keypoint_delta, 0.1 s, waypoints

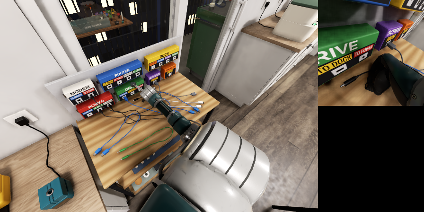R -96 675 601, -36 92 13, 39 2 92, 12, tips 17 28 106, 17 66 108, 7 43 74, -10 40 66, -21 39 59. Base. Head -52 52. Camera 672, 0 79 62, 100 0 0

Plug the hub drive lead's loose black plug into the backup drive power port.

R505499480506500456484502470t500500500i500500500m500500499r501500500l500500500 B500499500 E501500
